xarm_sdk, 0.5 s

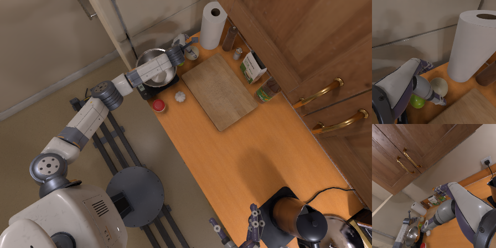R 484 -176 1402, 26 94 -21, 96 -26 4, 96, tips 15 -12 123, 21 106 124, 4 106 125, -13 107 122, -28 104 102. L 782 480 1011, 52 -14 -84, -18 -98 5, 96, tips 15 7 125, 21 -104 125, 4 -104 126, -13 -104 122, -28 -102 103. Camera 438 15 2018, 11 14 -98, 85 -53 2
right.set_servo_cartesian([483.8, -175.6, 1402.5, 170.1, -77.6, 84.4])
right.set_gripper_position(850)
right.move_thumb(14.9, -12.0, 123.1)
right.move_index(21.1, 105.6, 124.2)
right.move_middle(3.9, 106.3, 125.3)
right.move_ring(-12.5, 106.7, 121.6)
right.move_little(-28.1, 104.4, 102.2)
left.set_servo_cartesian([782.5, 479.9, 1010.9, 176.7, -32.6, -8.8])
left.set_gripper_position(850)
left.move_thumb(15.4, 7.0, 124.5)
left.move_index(21.1, -103.7, 124.9)
left.move_middle(3.8, -104.5, 125.5)
left.move_ring(-12.5, -103.9, 121.7)
left.move_little(-27.7, -101.8, 103.5)

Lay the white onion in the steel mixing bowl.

right.set_servo_cartesian([484.4, -175.8, 1402.3, 170.2, -77.6, 84.3])
left.set_servo_cartesian([796.5, 475.5, 946.0, 176.7, -32.7, -8.8])
left.move_thumb(14.4, 9.4, 123.9)
left.move_index(21.2, -102.3, 125.7)
left.move_middle(3.8, -102.5, 125.5)
left.move_ring(-12.5, -102.8, 121.9)
left.move_little(-28.3, -101.9, 103.1)
